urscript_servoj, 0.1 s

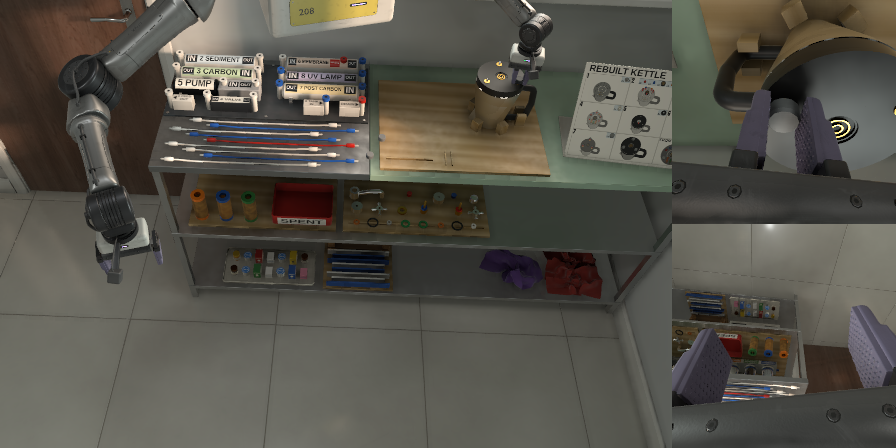R joints 33 62 -36 82 67 -87 8, 491 -539 365, 0 0 -100, 0 -100 0, 94. L joints -63 31 42 98 59 -64 -61, -5 627 218, 0 0 -100, -46 -89 0, 23. Torso joints 694. Base. Camera 1278 -337 1456, -57 17 -80, 26 97 2
servoj([0.5776, 1.0875, -0.6275, 1.4276, 1.1734, -1.5211, 0.1443]) # right
rq_move(0) # right
servoj([-1.0952, 0.5389, 0.7382, 1.7061, 1.0346, -1.1151, -1.0727]) # left
rq_move(191) # left
set_torso([0.694])
set_base([0.000, 0.000, 0.0000])

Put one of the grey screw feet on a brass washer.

servoj([-1.1116, 0.5498, 0.7240, 1.7051, 1.0435, -1.0907, -1.5856]) # left
rq_move(200) # left
set_base([0.000, 0.000, 0.0001])
